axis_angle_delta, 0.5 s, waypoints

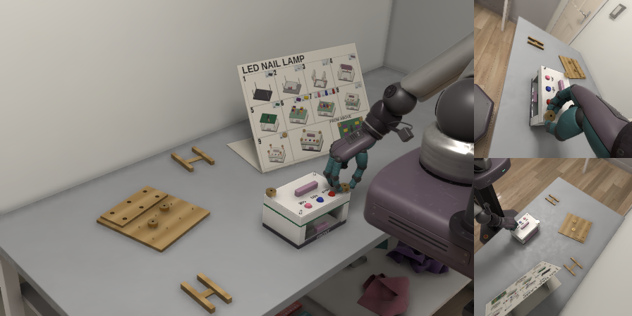R 373 -120 109, -1 0 -100, 51 86 -1, 19, tips 14 29 124, 23 63 125, 7 63 124, -10 40 64, -21 39 58. Base. Camera -357 961 891, 62 -61 -49, -69 -73 3

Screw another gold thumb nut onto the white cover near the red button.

position: 0.0 0.1 0.1; rotation: 0.00 -0.01 -1.00 72.7; gripper: 0.4; thumb: 0.3 1.2 -0.3; index: 0.0 -0.4 -0.1; middle: 0.0 -0.3 -0.1; ring: 0.0 0.0 -0.5; little: 0.1 0.1 -0.4
base: 0.0 0.0 0.0
